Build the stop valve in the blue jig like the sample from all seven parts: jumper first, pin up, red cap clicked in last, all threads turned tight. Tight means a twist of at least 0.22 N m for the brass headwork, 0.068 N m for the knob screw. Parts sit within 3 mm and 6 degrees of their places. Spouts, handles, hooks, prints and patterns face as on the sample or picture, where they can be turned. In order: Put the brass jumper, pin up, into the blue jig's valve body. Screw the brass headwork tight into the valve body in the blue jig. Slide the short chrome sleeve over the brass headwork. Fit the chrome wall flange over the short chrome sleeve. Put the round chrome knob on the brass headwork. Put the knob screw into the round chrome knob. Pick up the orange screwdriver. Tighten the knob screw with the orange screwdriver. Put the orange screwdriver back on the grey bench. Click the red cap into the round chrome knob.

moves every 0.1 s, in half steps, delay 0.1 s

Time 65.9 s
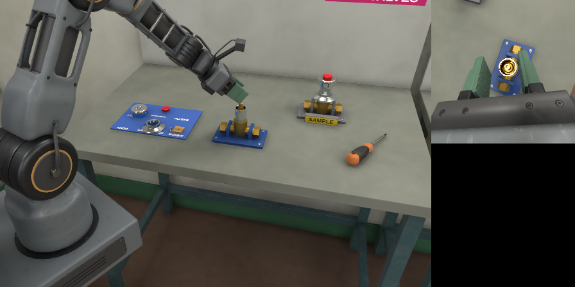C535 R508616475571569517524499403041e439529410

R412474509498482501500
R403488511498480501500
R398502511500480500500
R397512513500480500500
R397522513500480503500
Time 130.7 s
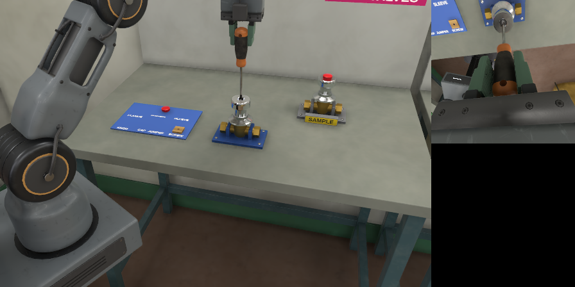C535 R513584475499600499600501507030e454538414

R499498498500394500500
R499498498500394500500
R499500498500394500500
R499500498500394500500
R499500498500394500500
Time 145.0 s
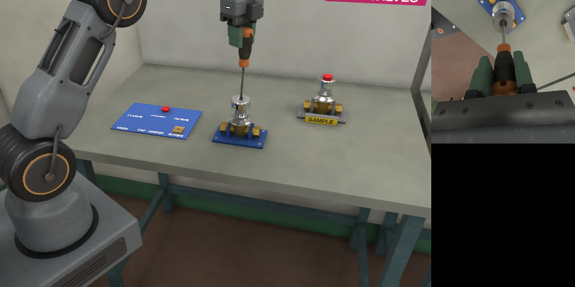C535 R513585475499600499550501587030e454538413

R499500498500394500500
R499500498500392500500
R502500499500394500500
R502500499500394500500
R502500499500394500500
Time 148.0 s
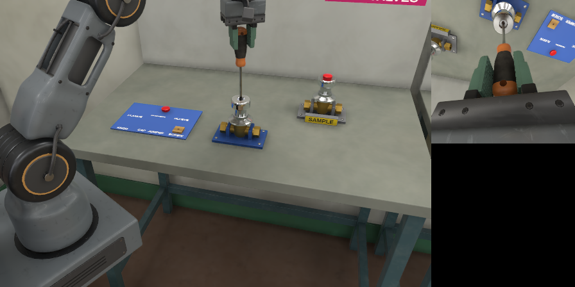C535 R513586474500600500400500495030e454537413

R498504501500608500500
R498504501500608500500
R500504500501608502500
R501504502501608502500
R500504503500604500500
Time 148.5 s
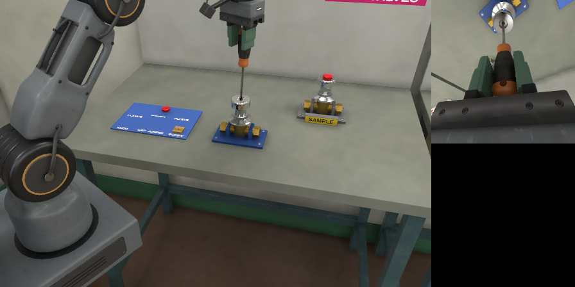C535 R513586474499600500440500580030e454537413

R500504503500580500500
R500504503500552500500
R501504502500538500500
R501504502500536500500
R500504500500536500500
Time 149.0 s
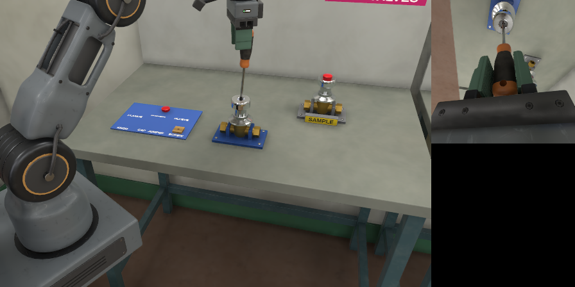C535 R513586474499600499488501599030e454538413

R500504500500536500500
R501504502500536500500
R501504502500536500500
R501504502500538500500
R500504500500536500500
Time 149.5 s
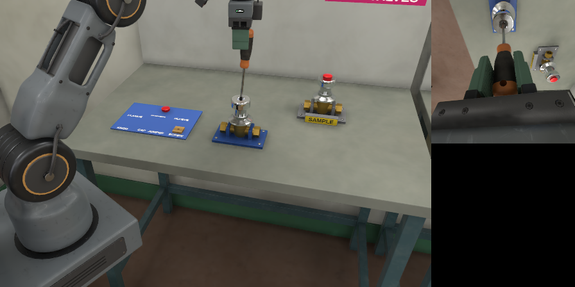C535 R513586474499600499524501597030e454538413

R500504500500536500500
R501504502500542500500
R501504502500566500500
R501504502500590500500
R501504502500604500500
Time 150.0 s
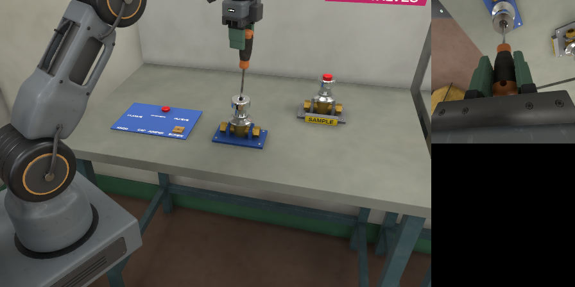C535 R513586475499600499567501574030e454538414

R503504500500602500500
R503504500500580500500
R500504500500554500500
R500504500500540500500
R500504500500536500500
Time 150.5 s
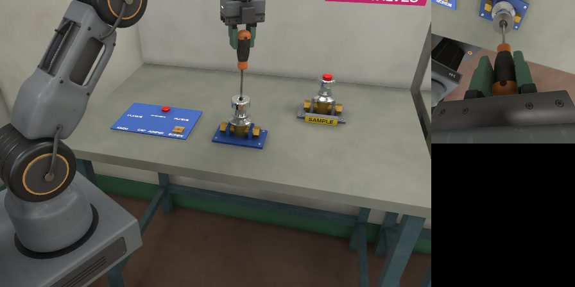C535 R513586475499600499598501519030e454538414

R503504500500536500500
R503504500500536500500
R502504499500538500500
R500504500500538500500
R500504500500538500500
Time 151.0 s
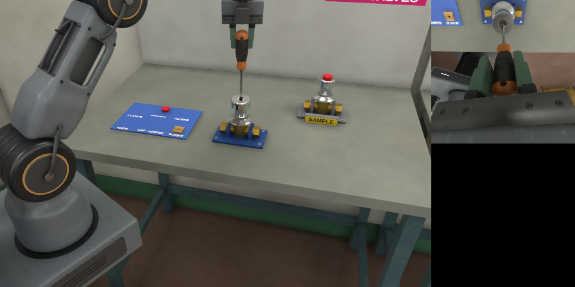C535 R513586475499600499599501486030e454538414

R500500500500494500500
hold
hold
hold
hold
R500500500500512500500
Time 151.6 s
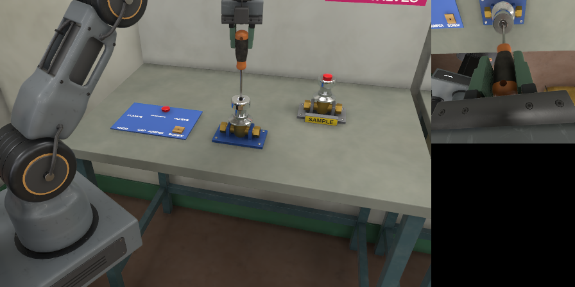C535 R514586475499600499599501489030e454538414

R500500500500524500500
R500500500500530500500
R500500500500528500500
R502500499500518500500
hold
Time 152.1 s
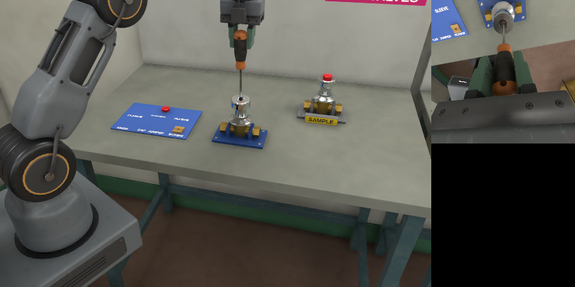C535 R514586475499600499595500469030e454538414

hold
R500500500500502500500
R500500500500504500500
R500500500500512500500
R500500500500520500500
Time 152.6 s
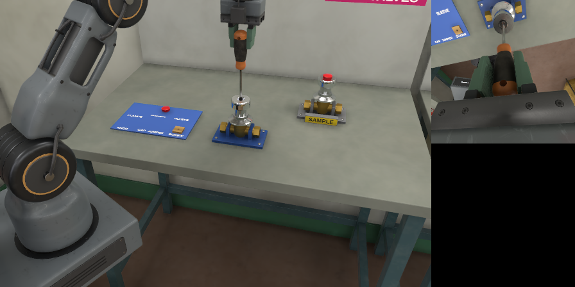C535 R514586475499600499594501465030e454538414

R500500500500516500500
R500500500500508500500
hold
hold
R500500500500512500500
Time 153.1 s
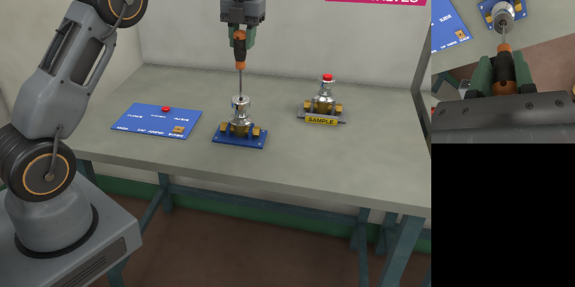C535 R514586475499600499591500459030e454538414

R500500500500522500500
R500500500500518500500
hold
hold
R502496499
R500492500500494500500
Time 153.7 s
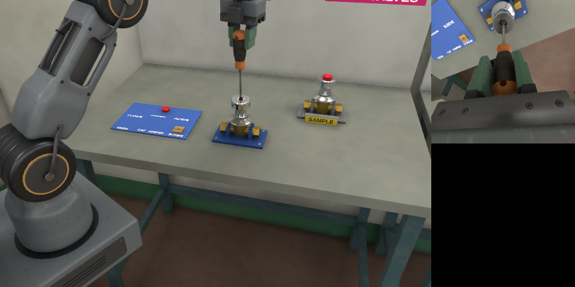C535 R514586475499600499586500450030e455538414

R499490498500458500500
R497492500502418499500
R498500501500398500500
R498500501500394500500
R499500498500394500500
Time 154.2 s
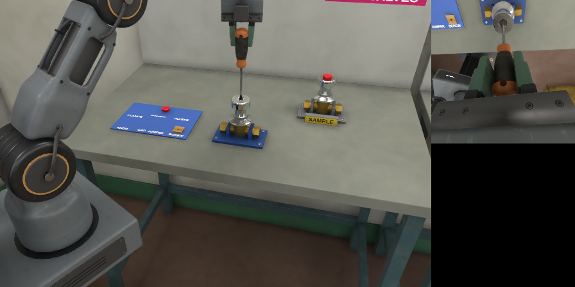C535 R513585475499600499600501507030e454538414

R499498498500394500500
R499500498500394500500
R497500500500394500500
R499500498500394500500
R499500498500392500500
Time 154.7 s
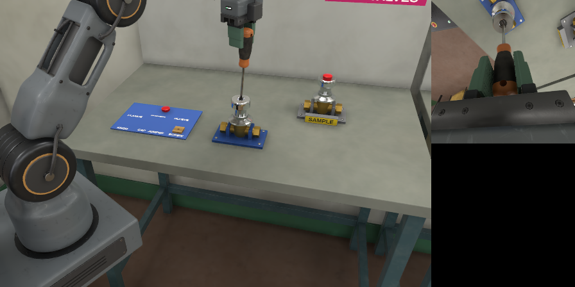C535 R513585475499600500550501586030e454537413

R500500497500392500500
R500498497499394498500
R500500497499394498500
R500500500500394500500
R500500500500394500500
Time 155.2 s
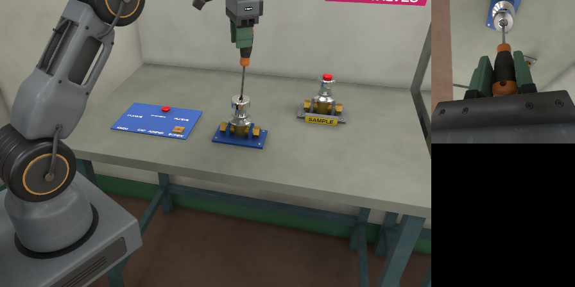C535 R513585474500600500447500585030e454537413

R502498499500394500500
R502500499499394498500
R502500499499394498500
R502500499500392500500
R502498499500394500500
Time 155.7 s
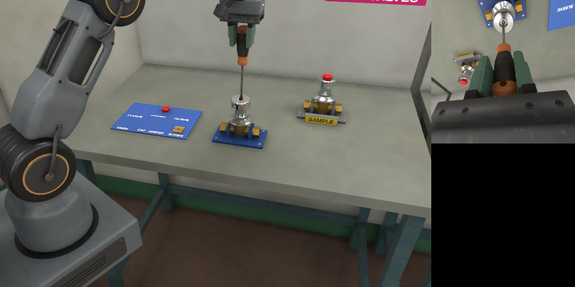C535 R513585474500600500401500513030e454537413

R502500499500394500500
R501500502499394498500
R501500502499394498500
R501498502500400500500
R500498500500436500500
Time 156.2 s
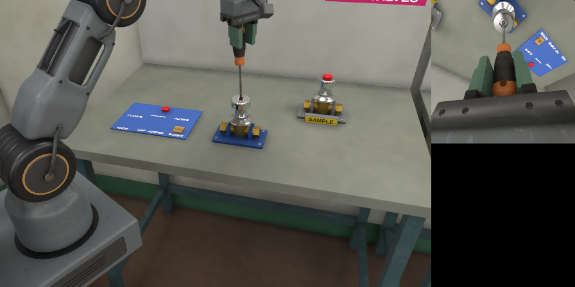C535 R514585474500600500440499420030e454538413

R500500500500476500500
hold
hold
R500492500500500500506
R500484500
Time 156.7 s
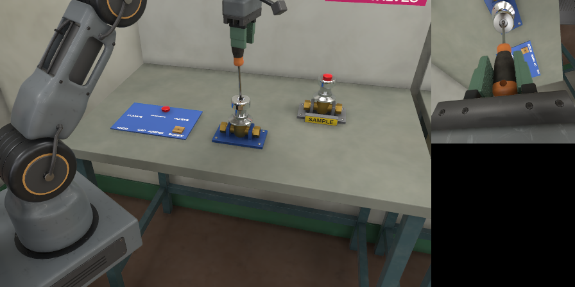C535 R514585474499600500449499414030e454538413

R503476498501506502500
R508472497503516500500
R519474496506532501500
R527482492507548500500
R537496490510564500500
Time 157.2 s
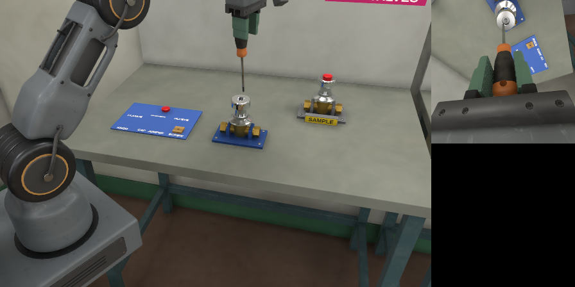C535 R517578473500600503431502427031e456539413

R542506489513574500500
R544514489515578504500
R546520488515578504500
R546524488516578505500
R546526488516578505500
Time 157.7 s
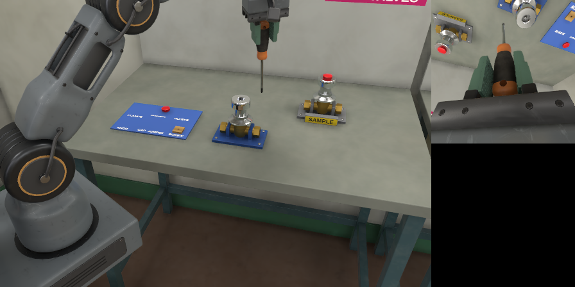C535 R529583470503599515401505490031e461540410

R544524489516578508500
R544522489517578510500
R546520488518578511500
R546518488518578511500
R546516488520576513500
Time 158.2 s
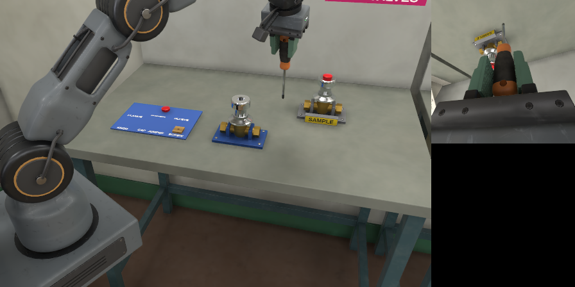C535 R541589467510596526419492559031e465542408

R544518489521576514500
R546518488522576516500
R546516488522576516500
R546516488523576518500
R546516488524576519500
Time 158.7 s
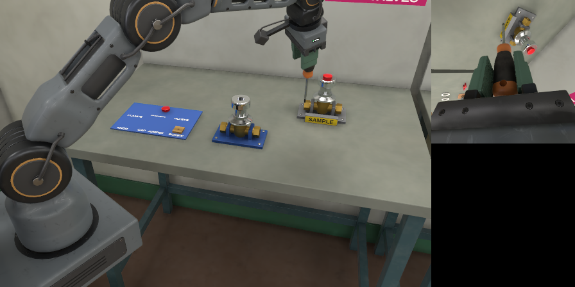C535 R554594464517592535479469593031e470546406

R546518488527574520500
R546516488527574520500
R546516488528572521500
R546516488528572521500
R546518488530572523500
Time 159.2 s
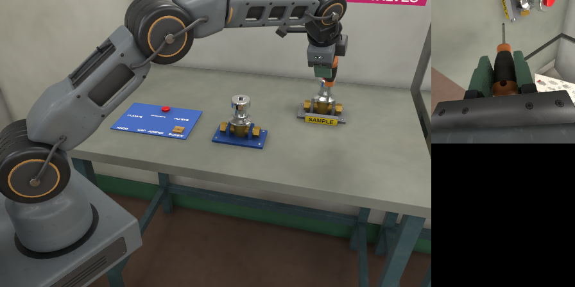C535 R566598461526587542547451573031e476551404

R546516488532572523500
R546516485534570525500
R545516486534570525500
R546516488536570525500
R546516488536568525500
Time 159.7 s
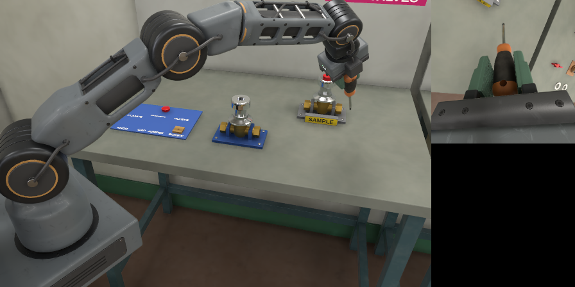C535 R580604458537580547590456505031e481558402

R548516487538566527500
R548516487539566526500
R546518488541566524500
R544520489541562524500
R541532492536552521500
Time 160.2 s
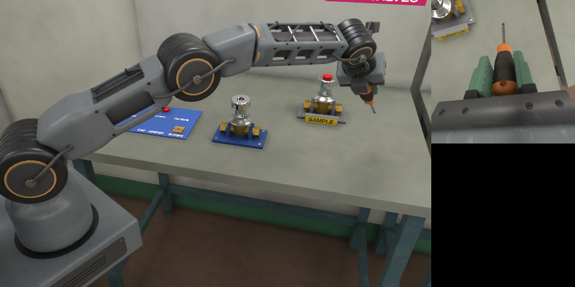C535 R591608455547573549583484446031e487569401

R538546497528542517500
R531558504518526511500
R522566509509514506500
R512562506
R502548503
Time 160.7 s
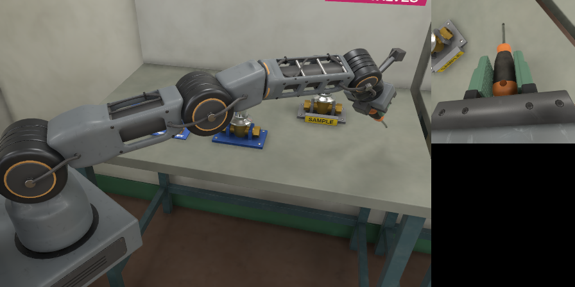C535 R598623455551571549569500428031e492587403

R494540495
R488538487
R481542482
R480554480
R480556483
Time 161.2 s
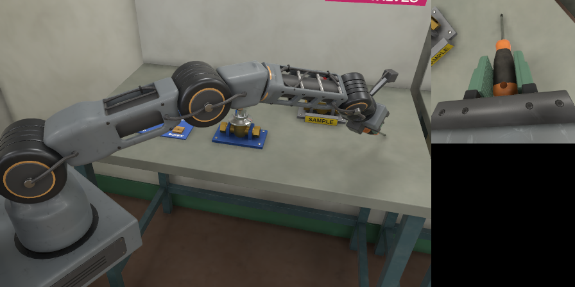C535 R594635452551570549569500428031e491578401

R482556483
R485554486
R490550490
R494538495
R495528496
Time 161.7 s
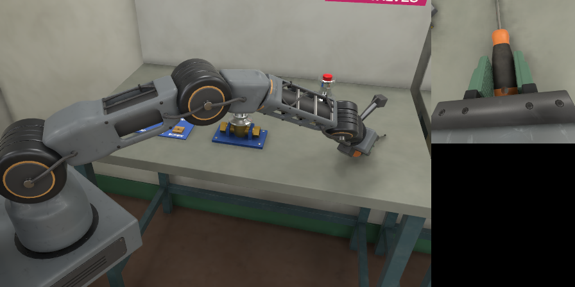C535 R591648449551571549569500428031e491578400

R496518498
R499510498
R499504498500500503500
hold
hold
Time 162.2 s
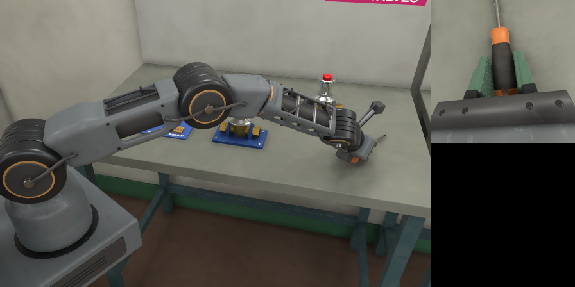C535 R591650449551570549569500428031e491579400

hold
R500502500498500501515
hold
hold
R497500500
hold
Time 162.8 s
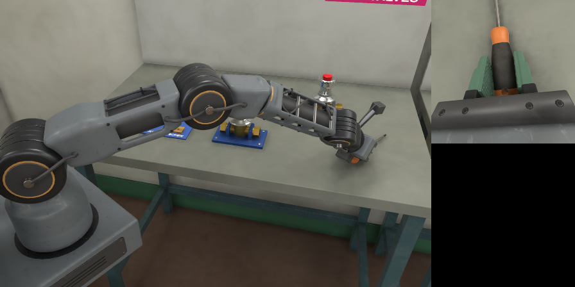C535 R591651449551571549569500428037e491580400

R500498500500500500500
hold
hold
hold
R500492500
R500482500
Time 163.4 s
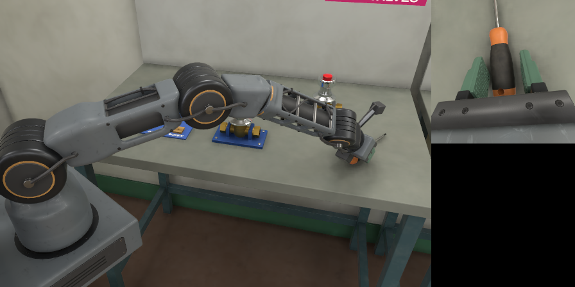C535 R591649449551571549569500428046e491579400

R500464500
R497452500
R494440502497496500500
R488438504493490498496
R477442510484478492500
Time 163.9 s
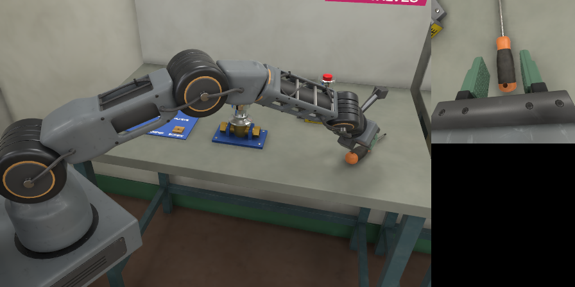C535 R590637449550571549572498430046e489571400

R462452513476466488500
R450460520466454485500
R440466523460446483500
R436470525458442481500
R434474525460438480500
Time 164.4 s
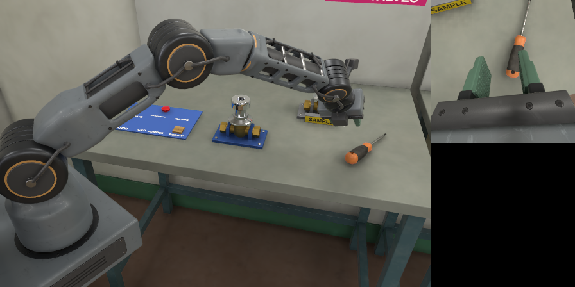C535 R576626454541579546591470471042e481557402

R435478524460438480500
R436482525460438480500
R438484524460436480500
R438486524463434480500
R437486522463434480500
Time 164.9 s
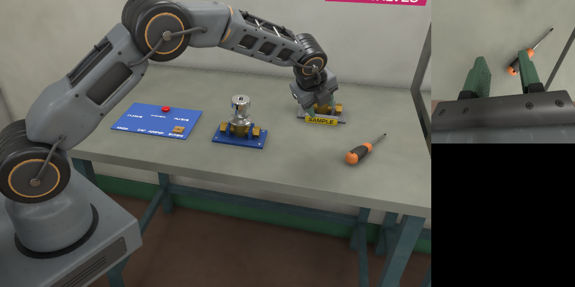C535 R559621460532587537580454539042e472547405

R435488524463436480500
R436490525466434481500
R438490524466434481500
R440492523466434481500
R438492524466432481500
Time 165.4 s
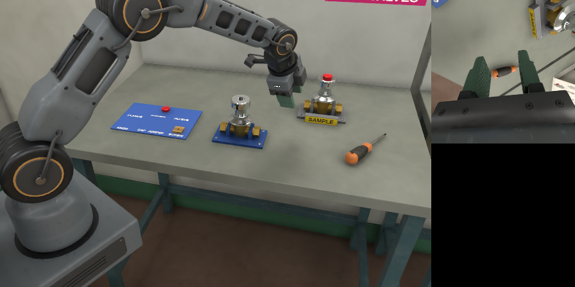C535 R542618466529592527531465588042e462540408

R440494523466432481500
R442496523467434482500
R441498524467434482500
R441500524467434482500
R442498523470434483500
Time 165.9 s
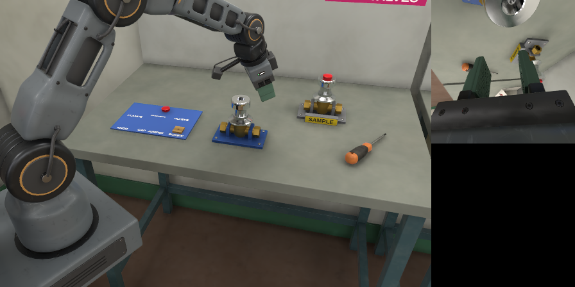C535 R526617473532593517467494594042e453535410

R442500523470434483500
R442502523468434481500
R442504523468434481500
R444504525468434481500
R444506525468434481500
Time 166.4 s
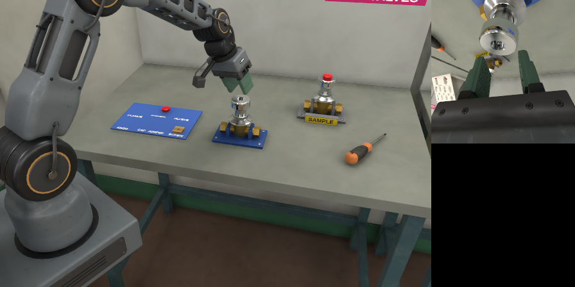C535 R511618479539591512420527554042e445532412

R442506526468434481500
R444506525468434481500
R442510523468434481500
R442512526468436481500
R442512526467436480500
